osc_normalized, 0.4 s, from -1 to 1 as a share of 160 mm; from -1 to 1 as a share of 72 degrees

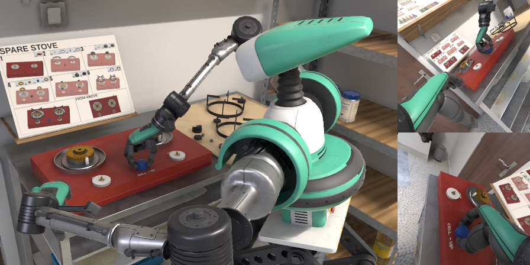R 491 42 81, 0 2 -100, 88 48 1, 23, tips 14 24 124, 24 62 126, 7 64 125, -10 42 56, -22 41 51. L 480 382 120, 23 -32 -92, -52 76 -39, 90, tips 15 6 125, 21 -99 126, 4 -99 125, -12 -100 122, -28 -99 104. Base. Camera -115 938 729, 38 -81 -44, -89 -44 5

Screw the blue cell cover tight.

[0.012, -0.006, -0.007, 0.001, 0.003, -0.640, 0.82, 0.000, 0.000, 0.000, 0.000, 0.000, 0.000, 0.000, 0.000, 0.000, 0.000, 0.000, 0.000, 0.000, 0.000, 0.000, 0.000, 0.000, 0.000, 0.000, 0.000, 0.000, -0.87, 0.000, 0.000, 0.000, 0.000, 0.000, 0.000, 0.000, 0.000, 0.000, 0.000, 0.000, 0.000, 0.000, 0.000, 0.000, 0.000, 0.000, 0.000]
